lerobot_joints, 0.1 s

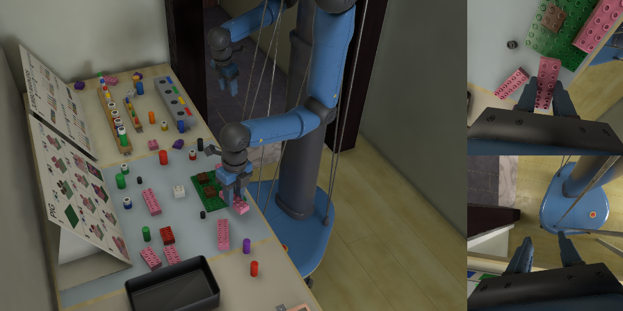R joints -4 -55 141 0 -97 -1, 75 -216 88, -19 -2 -98, -9 100 0, 46. L joints 0 -7 114 0 -106 93, 387 215 71, 1 0 -100, -100 -5 -1, 30. Torso joints 700. Base. Camera 957 942 1056, -46 -59 -67, -79 61 0
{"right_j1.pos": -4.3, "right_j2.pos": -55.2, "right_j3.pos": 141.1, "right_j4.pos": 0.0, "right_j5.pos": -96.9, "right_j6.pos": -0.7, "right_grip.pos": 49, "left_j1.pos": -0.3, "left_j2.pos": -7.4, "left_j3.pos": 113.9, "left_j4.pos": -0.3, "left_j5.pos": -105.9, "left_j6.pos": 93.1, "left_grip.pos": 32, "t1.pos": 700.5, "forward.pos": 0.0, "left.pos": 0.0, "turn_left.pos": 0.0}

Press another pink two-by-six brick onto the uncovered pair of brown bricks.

{"right_j1.pos": -4.5, "right_j2.pos": -55.1, "right_j3.pos": 141.0, "right_j4.pos": 0.0, "right_j5.pos": -97.0, "right_j6.pos": -0.5, "right_grip.pos": 49, "left_j1.pos": -8.9, "left_j2.pos": -5.4, "left_j3.pos": 114.4, "left_j4.pos": 0.2, "left_j5.pos": -108.7, "left_j6.pos": 94.8, "left_grip.pos": 0, "t1.pos": 700.5, "forward.pos": -0.1, "left.pos": 0.0, "turn_left.pos": 0.0}
